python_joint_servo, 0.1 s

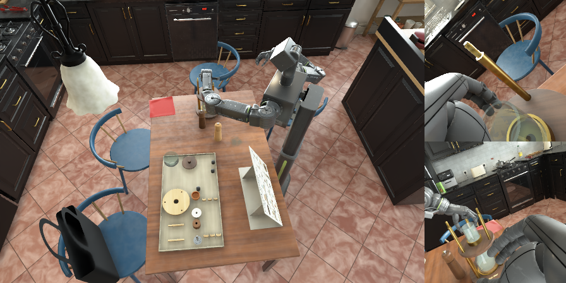R joints -49 42 67 130 120 -67 21, 301 -343 393, 8 86 -50, 100 -9 0, 27, tips 13 20 105, 18 59 106, 3 59 106, -11 60 102, -23 61 92. L joints 83 8 -91 67 81 -48 5, 593 -104 271, 1 0 -100, -55 83 -1, 50, tips 13 -6 105, 20 -68 105, 5 -68 105, -9 -36 47, -19 -35 42. Torso joints 813. Base. Camera -83 1112 1516, 27 -52 -81, -89 -46 0
right.servo_j([-0.852, 0.740, 1.161, 2.267, 2.089, -1.169, 0.373])
right.gripper.move(0.027)
right.move_thumb(0.013, 0.020, 0.105)
right.move_index(0.018, 0.059, 0.106)
right.move_middle(0.003, 0.059, 0.106)
right.move_ring(-0.011, 0.060, 0.102)
right.move_little(-0.023, 0.061, 0.092)
left.servo_j([1.451, 0.135, -1.596, 1.174, 1.421, -0.836, 0.084])
left.gripper.move(0.050)
left.move_thumb(0.013, -0.006, 0.105)
left.move_index(0.020, -0.068, 0.105)
left.move_middle(0.005, -0.068, 0.105)
left.move_ring(-0.009, -0.036, 0.047)
left.move_little(-0.019, -0.035, 0.042)
torso.move(0.813)
base.move(0.000, 0.000, 0.000)

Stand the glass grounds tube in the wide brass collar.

right.move_ring(-0.011, 0.059, 0.102)
left.servo_j([1.442, 0.133, -1.598, 1.172, 1.415, -0.829, 0.084])
left.gripper.move(0.035)
left.move_thumb(0.014, -0.029, 0.102)
left.move_index(0.019, -0.056, 0.104)
left.move_middle(0.005, -0.056, 0.103)
left.move_ring(-0.009, -0.036, 0.046)
left.move_little(-0.018, -0.035, 0.042)
